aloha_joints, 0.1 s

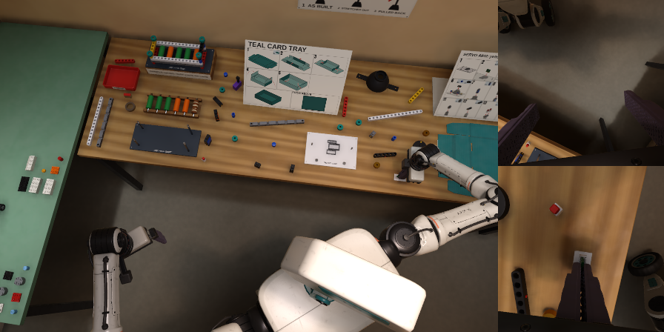R joints 87 104 -126 100 -98 51 -53, 222 -571 32, 0 0 -100, -79 61 0, 3. L joints -15 121 27 102 121 -92 24, 393 397 409, 0 0 -100, 0 100 0, 128. Torso joints 385. Base. Camera 128 129 1524, 28 -12 -95, -49 -87 -4
[-0.269, 2.113, 0.472, 1.773, 2.113, -1.607, 0.415, 1.00, 1.519, 1.815, -2.207, 1.753, -1.704, 0.893, -0.933, 0.02, 0.385, 0.000, 0.000, 0.000]

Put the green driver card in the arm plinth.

[-0.269, 2.113, 0.472, 1.773, 2.112, -1.607, 0.415, 1.00, 1.518, 1.862, -2.129, 1.796, -1.709, 0.973, -0.942, 0.00, 0.385, 0.000, 0.000, 0.000]
